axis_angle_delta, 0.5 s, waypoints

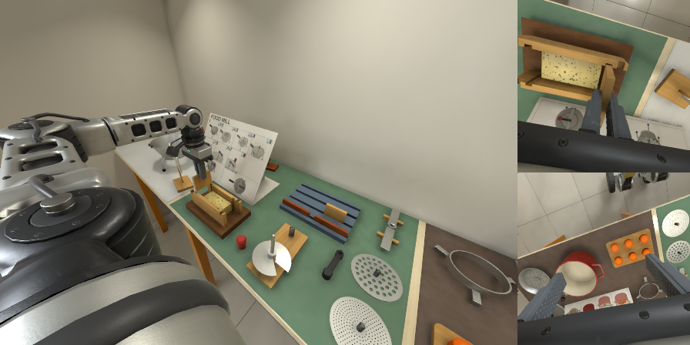R 282 -321 432, 0 0 -100, 0 100 0, 110. L 288 584 145, 0 0 -100, -14 99 0, 9. Base. Head 48 34. Camera 99 66 501, 55 62 -56, 74 -67 0

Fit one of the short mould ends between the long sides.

left position: 0.0 0.1 -2.8; rotation: 0.49 -0.46 -0.74 0.7; gripper: 0.0
base: 0.0 0.0 0.0
head: -0.2 0.0
